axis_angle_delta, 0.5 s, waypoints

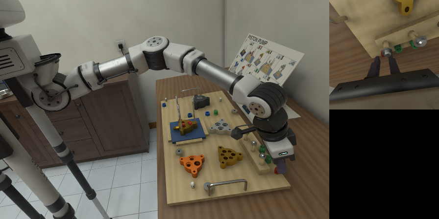R 754 -439 50, 22 -13 -97, 50 87 0, 24. Base. Camera 377 -665 504, 27 81 -52, 90 -41 -17

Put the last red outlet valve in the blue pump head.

position: -0.1 0.0 -1.1; gripper: 0.9
base: 0.0 0.0 0.0
